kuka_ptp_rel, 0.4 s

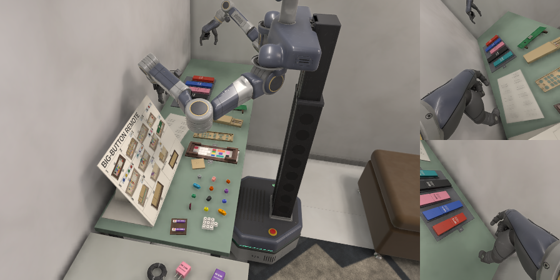R joints 80 67 -43 70 76 -94 -47, 459 -563 203, 1 -1 -100, 92 40 0, 47, tips 15 4 123, 15 90 124, 6 43 74, -10 40 66, -21 39 59. L joints 41 79 -73 79 104 -80 -52, 529 106 203, 0 0 -100, -6 100 0, 41, tips 15 -9 117, 15 -86 118, 6 -43 74, -10 -41 66, -22 -39 59. Torso joints 577. Base. Camera 136 1215 915, 12 -76 -63, -98 -18 3

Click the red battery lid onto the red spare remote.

END
